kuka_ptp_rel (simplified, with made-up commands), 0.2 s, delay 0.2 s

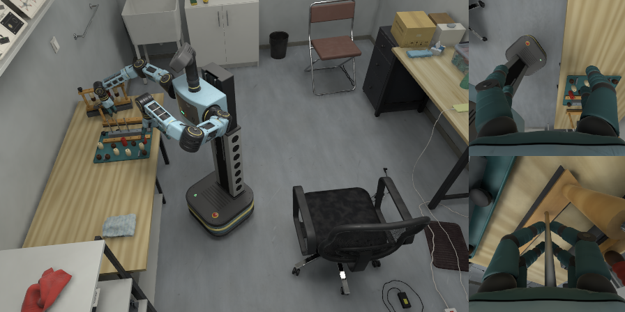R joints 66 90 -83 70 -87 78 -114, 345 -648 864, -8 -3 -100, 7 -100 2, 3, tips 19 -9 131, 19 11 131, -19 6 130, -19 -5 130. L joints 114 27 -82 109 -63 99 50, 349 36 1126, 0 0 -100, 81 -59 0, 112, tips 19 66 131, 19 -66 131, -19 -66 131, -19 66 131. Torso joints 686. Base. Camera 784 1250 2262, -41 -54 -74, -76 65 -5

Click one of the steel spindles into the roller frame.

R: PTP_REL {A1 -0.36, A2 -0.35, A3 -0.24, A4 -0.51, A5 0.26, A6 -0.51, A7 -0.21}
R: GRIP(0.0)
L: PTP_REL {A1 -0.01, A2 -0.29, A3 -0.07, A4 -0.31, A5 -0.05, A6 0.02, A7 -0.05}
